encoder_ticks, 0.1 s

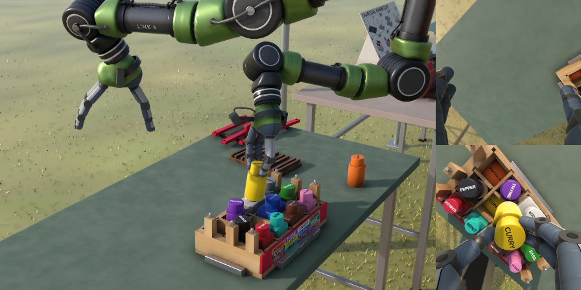R joints -21 1 104 39 -100 90, 440 -12 966, 13 2 -99, 46 -89 4, 26, tips 0 -22 145, 12 21 146, -12 22 147. L joints -8 60 30 20 -115 32, 736 89 1091, 17 -2 -99, -92 -36 -15, 126, tips 0 75 145, 12 -74 147, -12 -74 147. Torso joints 769. Base. Camera 310 1200 1529, 17 -91 -39, -98 -18 -1
1806,2063,3233,2491,909,3073,26,0,-22,145,12,21,146,-12,22,147,1952,2735,2392,2279,735,2415,126,0,75,145,12,-74,147,-12,-74,147,769,0,0,2048

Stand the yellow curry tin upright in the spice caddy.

1747,2110,3126,2477,987,3199,12,0,-2,137,12,4,141,-12,3,140,1951,2734,2394,2279,734,2416,126,0,75,145,12,-74,147,-12,-74,147,769,0,0,2048
